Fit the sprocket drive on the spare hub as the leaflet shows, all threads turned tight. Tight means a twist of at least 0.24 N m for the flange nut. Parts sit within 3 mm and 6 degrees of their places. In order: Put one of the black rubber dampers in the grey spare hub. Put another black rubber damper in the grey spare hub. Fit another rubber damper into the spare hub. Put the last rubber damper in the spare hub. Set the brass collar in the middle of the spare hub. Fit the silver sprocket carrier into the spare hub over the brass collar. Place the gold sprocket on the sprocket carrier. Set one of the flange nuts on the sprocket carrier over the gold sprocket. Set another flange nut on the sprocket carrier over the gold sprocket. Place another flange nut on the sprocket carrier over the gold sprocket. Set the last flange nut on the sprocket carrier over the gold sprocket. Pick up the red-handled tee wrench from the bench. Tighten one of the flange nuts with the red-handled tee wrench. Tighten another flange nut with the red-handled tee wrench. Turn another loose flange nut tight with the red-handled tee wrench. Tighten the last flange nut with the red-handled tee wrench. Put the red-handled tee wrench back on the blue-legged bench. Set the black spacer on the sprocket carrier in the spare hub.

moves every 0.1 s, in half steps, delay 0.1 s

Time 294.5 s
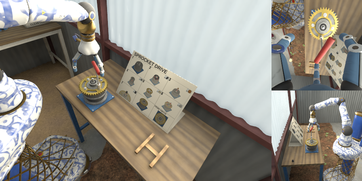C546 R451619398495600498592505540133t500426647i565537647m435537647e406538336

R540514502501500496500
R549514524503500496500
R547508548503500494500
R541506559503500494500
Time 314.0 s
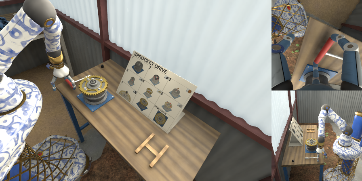C546 R396682427501600500576499565113t500426647i552521649m442528648e423555385

R498516498e518526499
hold
hold
hold
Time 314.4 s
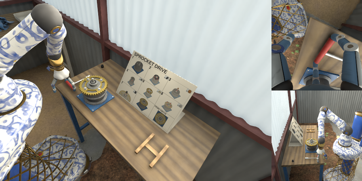C546 R396684426501600501576499565113t500426647i552521649m442528648e425558384

Ri506504500m497502500
Ri509505499
Rm496502500
Ri508504499m496502500
Ri504505500m497504500
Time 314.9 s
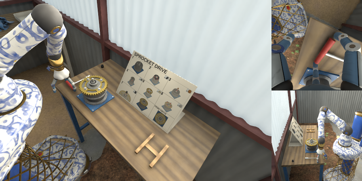C546 R396684426501600501576499565123t500426647i561525648m438530648e425558384

Ri503508499m497506499
Ri503509499m498506499
Ri502507499
Ri501505499
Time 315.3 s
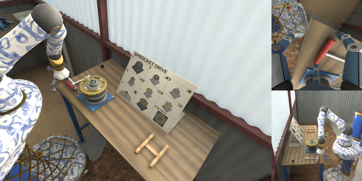C546 R396684426501600500576499565131t500426646i564534648m435536647e425558384

hold
hold
R500482500t500504500i499500499m502500499
R503464505t500510500i494497499m507497499
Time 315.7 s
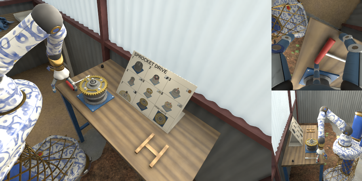C546 R396683426501600500576499565131t500427646i564537647m435536647e425557384

R514448516507500497500t500512500i490495500m510495500
R527444533515502492500t500510500i489494500m511494500
R546456554522504487500i489494500m511494500
R563474575527506484500t500503500i490494500m510494500
